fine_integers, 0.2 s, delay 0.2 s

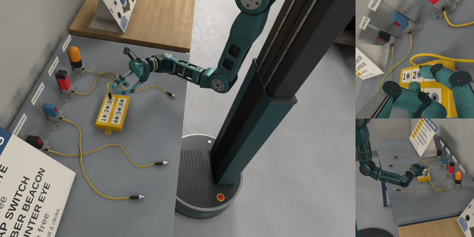R 492 -45 92, 80 44 -42, -34 -25 -91, 26, tips 0 29 106, 15 9 152, -15 9 152. Base. Camera 409 663 856, -16 -58 -80, -99 10 12
49194,-4523,9233,-18150,10072,-7120,2632,0,2949,10639,1498,865,15249,-1523,880,15208,0,0,0

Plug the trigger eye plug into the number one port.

46069,-489,10815,-19628,4412,-11459,2638,0,2939,10645,1563,881,15316,-1543,891,15205,-15,0,0
